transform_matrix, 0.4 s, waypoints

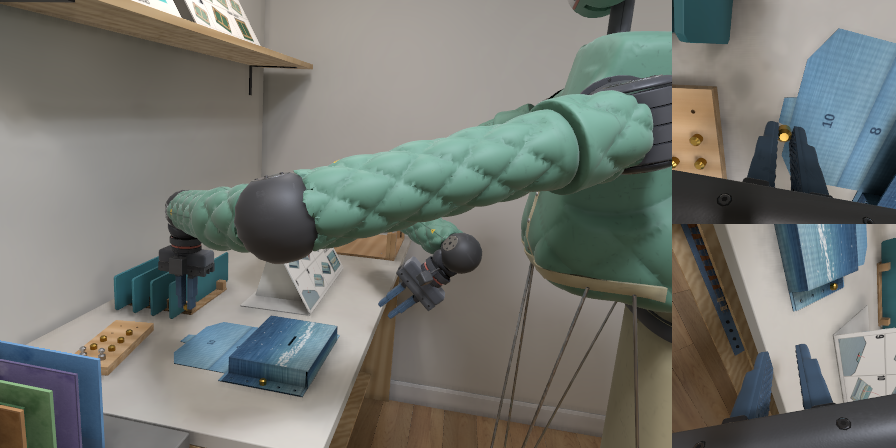R 449 -20 84, 71 -3 -71, 71 -3 71, 24. L 884 105 85, 1 0 -100, -100 5 -1, 13. Base. Camera 357 1085 517, 19 -96 -22, -98 -21 5
right matrix: 0.044 0.707 0.706 0.449 0.999 -0.031 -0.031 -0.020 0.000 0.707 -0.708 0.084; gripper: 0.024
left matrix: -0.046 -0.999 0.006 0.884 -0.999 0.046 0.000 0.105 0.000 -0.006 -1.000 0.085; gripper: 0.013
base: 0.000 0.000 0.000

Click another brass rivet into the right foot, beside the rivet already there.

right matrix: 0.044 0.707 0.706 0.448 0.999 -0.031 -0.031 -0.020 0.000 0.707 -0.708 0.084
left matrix: -0.047 -0.999 -0.003 0.749 -0.999 0.047 -0.001 0.044 0.001 0.003 -1.000 0.074; gripper: 0.000
